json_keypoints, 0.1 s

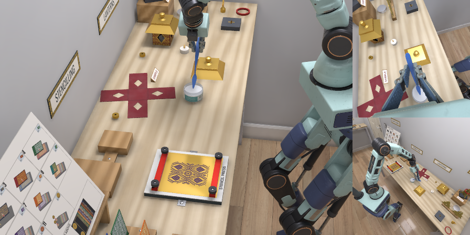R 414 -296 152, -17 -47 -87, -94 34 0, 14. Base. Camera 739 1319 1157, -11 -77 -63, -99 17 -3
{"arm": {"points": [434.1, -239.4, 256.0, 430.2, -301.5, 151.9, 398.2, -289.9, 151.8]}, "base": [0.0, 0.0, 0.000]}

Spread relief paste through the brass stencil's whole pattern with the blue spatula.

{"arm": {"points": [438.2, -226.6, 236.5, 429.6, -289.6, 133.9, 404.9, -280.6, 133.8]}, "base": [0.0, -0.1, 0.000]}
